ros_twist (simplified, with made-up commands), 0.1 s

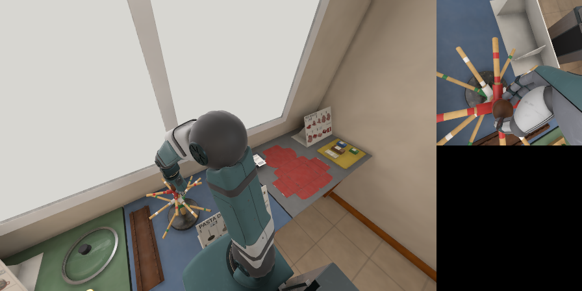R 468 132 333, 52 31 -80, -69 -41 -60, 33, tips 14 25 125, 24 72 125, 6 72 125. Base. Camera 13 133 966, 65 -35 -67, -48 -88 0

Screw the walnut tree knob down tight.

twist: {linear: {x: 0.000, y: 0.000, z: 0.000}, angular: {x: 0.00, y: 0.00, z: 0.00}}
gripper: {position: 0.046}
thumb: {thumb_x: 0.010, thumb_y: -0.049, thumb_z: -0.001}
index: {index_x: 0.000, index_y: 0.031, index_z: 0.000}
middle: {middle_x: 0.000, middle_y: 0.030, middle_z: 0.000}
cmd_vel: {linear: {x: 0.000, y: 0.000}, angular: {z: 0.00}}
